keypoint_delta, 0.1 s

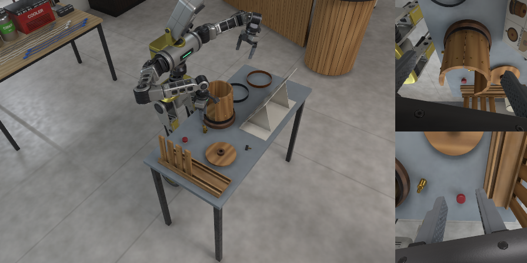R -39 1205 1257, -2 100 -4, -34 -4 -94, 38. L 216 1117 1692, -29 94 -19, 54 0 -84, 110. Base. Camera 1499, -4 73 69, 100 6 0

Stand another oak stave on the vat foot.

R475506444504501500490499495 L500500500500500500500501500 B500500500
